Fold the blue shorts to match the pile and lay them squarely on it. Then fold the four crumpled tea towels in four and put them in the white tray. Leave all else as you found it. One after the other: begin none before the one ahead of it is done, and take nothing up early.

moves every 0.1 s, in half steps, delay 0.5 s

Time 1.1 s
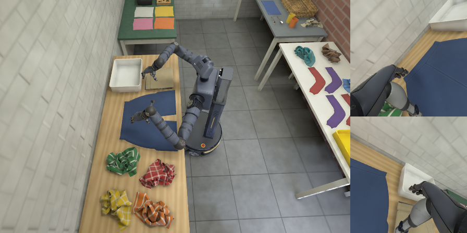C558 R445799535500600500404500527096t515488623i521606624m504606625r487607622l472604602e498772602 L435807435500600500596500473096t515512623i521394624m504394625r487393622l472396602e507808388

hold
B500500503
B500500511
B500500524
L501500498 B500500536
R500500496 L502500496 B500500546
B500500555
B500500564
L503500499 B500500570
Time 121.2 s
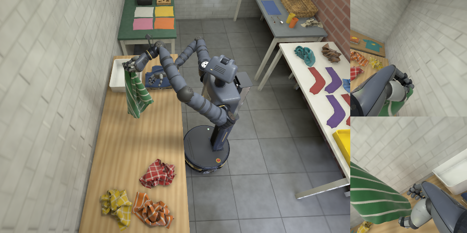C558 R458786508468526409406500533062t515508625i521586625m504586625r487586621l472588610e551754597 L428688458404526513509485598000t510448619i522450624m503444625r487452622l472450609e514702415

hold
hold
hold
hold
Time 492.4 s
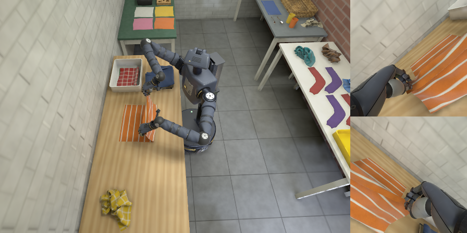C558 R440806497493600500400493494000t517547621i523561626m504560626r487553622l472554609e442743574 L441817416493600501600507494000t516447623i521432625m504435625r488441620l473435609e542781385

R459536502500500496500 L468526502499500497500
R459536502499500497500 L468528502499500497500
R457536501499500497500 L467530499500500496500
R457536501500500496500e493518501 L467528499500500496500
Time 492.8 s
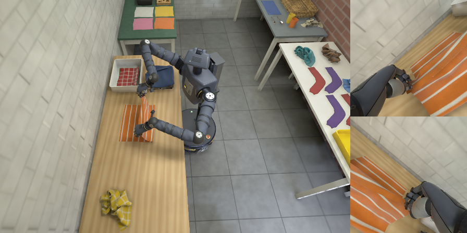C558 R429812497496600500400496494000t517547621i523561626m504560626r487553622l472554609e439748577 L433821416497600501600503494000t516447623i521432625m504435625r488441620l473435609e533782388

R457536501500500496500 L466528501500500496500
R457534501500500496500 L468528502497500496500
R459536502 L468530502497500496500
R459538502500500496500 L468530502500500496500
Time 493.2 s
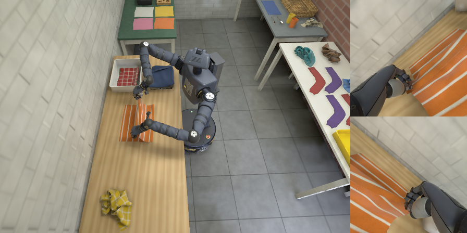C558 R419821498500600500400500494000t517547621i523561626m504560626r487553622l472554609e437754578 L425828416500600500600500493000t516447623i521432625m504435625r488441620l473435609e526785391

R460538500500500496500 L468530502500500496500
R460538500500502496500 L469528500500500496500
R462540501500502496500 L470528501499500497500
R463540502500500496500e494520490 L470528501499498497500
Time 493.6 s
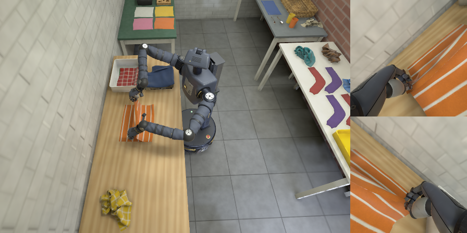C558 R411827498503600500400503494000t517547621i523561626m504560626r487553622l472554609e435759578 L419834417503600500600497493000t516447623i521432625m504435625r488441620l473435609e518787395

R464540500e495518488 L473526500498500495500
R466540501499500497500 L475524501498500495500
R472534502500500496500 L481520502
R481524502 L487514500501500498500
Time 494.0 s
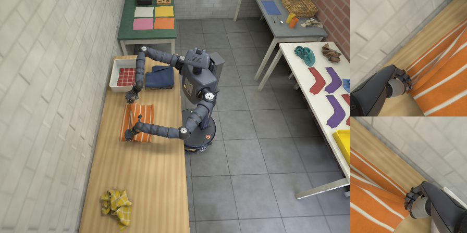C558 R402836498507600501400507495000t517547621i523561626m504559626r487553622l472554609e433764576 L412840417507600500600493493000t516447623i521432625m504435625r488441620l473435609e511790401

R491512500 L494506499
hold
hold
hold
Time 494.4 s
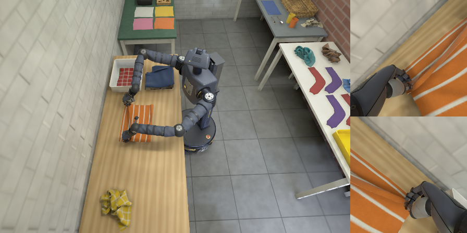C558 R395845498510599501401510494000t517547621i523561626m504559626r487553622l472554609e432769574 L407846417510599500599490494000t516447623i521432625m504435625r488441620l473435609e505792407

hold
hold
hold
hold
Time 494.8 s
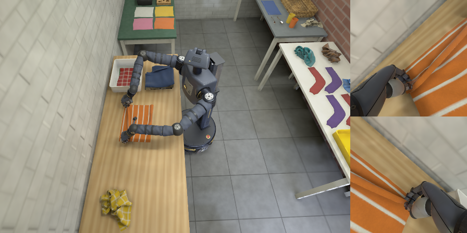C558 R393847498511599501401511494000t517547621i523561626m504559626r487553622l472554609e432770574 L406847417511599500599489493000t516447623i521432625m504435625r488441620l473435609e504793408

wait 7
R498500499
R494502499499500502500 L497500501499500502500
R491502500 L496502500498500504500
R488504501501500503500 L495504502
R487504498500500504500 L496504500500500504500
R487504498 L493504501
R487502500498500504500 L494504499500500504500
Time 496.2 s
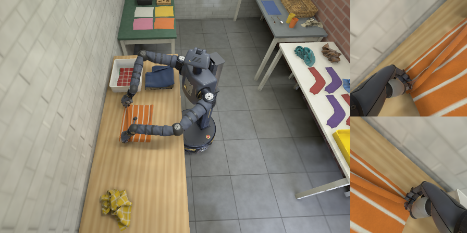C558 R393847498510599501401510494000t517547621i523561626m504559626r487553622l472554609e432770574 L406847417511599500599489493000t516447623i521432625m504435625r488441620l473435609e504793408

R487502500500500504500 L495502502
R490504502 L497502501
R494502499499500502500 L497500501501498503500
L497500501
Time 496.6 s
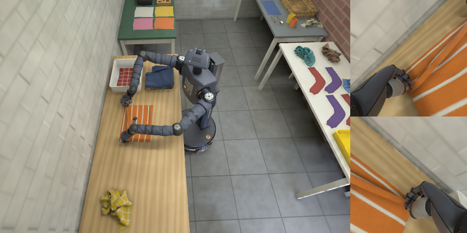C558 R390848498508600500400508494000t517547621i523561626m504559626r487553622l472554609e431771573 L404848417508600499599492493000t516447623i521432625m504435625r488441620l473435609e504794408

L500500500499500502500
L500500500
hold
hold
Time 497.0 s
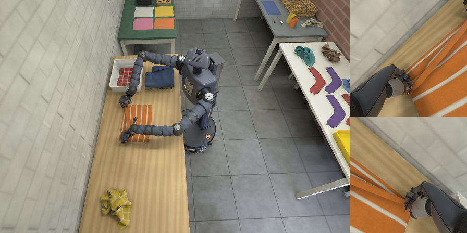C558 R388849498506600500400506494000t517547621i523561626m504560626r487553622l472554609e431772573 L403849417506600499600494494000t516447623i521432625m504435625r488441620l473435609e504794408

R500500500501500503500t501519490i497481493l500501500 Lt503475487r500499501
Rt500507496i498490496m500497498r500507501l499507501 L503500499502500501500t501491495i500506498m500500499r499492502l500496501
R502500501501500503500t498484502i499506499m500510499r500514501l499516502 L503500499501500503500t499523503i500490501m500485501r500483503l499481502
R502500501500500504500t498468503i500518499m500516499r500526500l499521501 L503500499500500504500t499544503i500479501m500481501r500471501l498477500
